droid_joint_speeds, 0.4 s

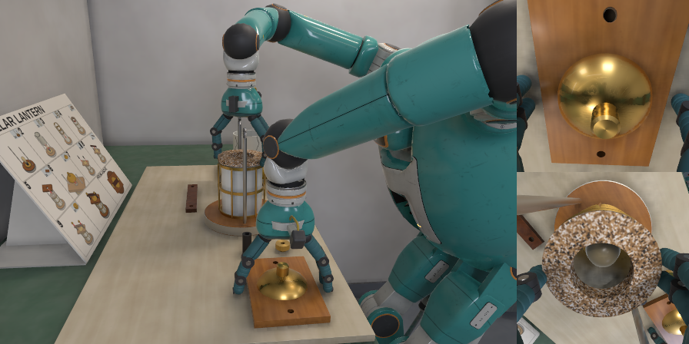R joints 130 41 -92 92 -70 79 103, 486 -3 165, 0 -1 -100, -87 49 0, 97, tips 0 -59 145, 12 56 147, -12 55 147. L joints 112 82 -106 118 -88 63 58, 440 277 27, 0 0 -100, 100 1 0, 126, tips 0 73 146, 12 -72 147, -12 -72 147. Torso joints 409. Base. Camera 549 830 403, -11 -94 -31, -99 11 1

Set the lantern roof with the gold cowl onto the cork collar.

[0.01, 0.00, 0.00, 0.00, 0.01, 0.01, 0.00, 0.17, 0.000, -0.047, -0.002, 0.000, 0.039, -0.002, 0.000, 0.036, -0.002, 0.00, 0.00, 0.00, 0.00, 0.00, 0.00, 0.00, 0.25, 0.000, -0.009, -0.001, 0.000, 0.027, 0.000, 0.000, 0.014, 0.000, 0.000, 0.000, 0.000, 0.000]
